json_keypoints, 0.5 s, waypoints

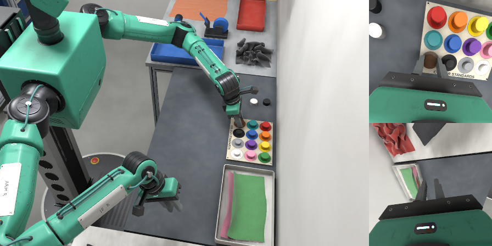R 512 -339 152, 42 1 -91, -91 -1 -42, 20. L 681 159 26, 34 -1 -94, 0 -100 1, 31. Base. Camera 637 -817 1092, -13 65 -75, 98 19 0
{"right": {"points": [460.9, -339.6, 260.2, 529.8, -338.8, 160.0, 493.7, -339.2, 143.1]}, "left": {"points": [640.5, 159.3, 139.1, 681.4, 133.0, 26.4, 681.5, 184.3, 26.1]}, "base": [0.0, 0.0, 0.000]}

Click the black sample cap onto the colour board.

{"right": {"points": [460.7, -339.9, 260.0, 529.6, -339.0, 159.8, 493.5, -339.4, 142.9]}, "left": {"points": [641.3, 159.7, 142.9, 682.0, 128.5, 30.2, 682.1, 189.9, 29.9]}, "base": [0.1, 0.2, 0.000]}
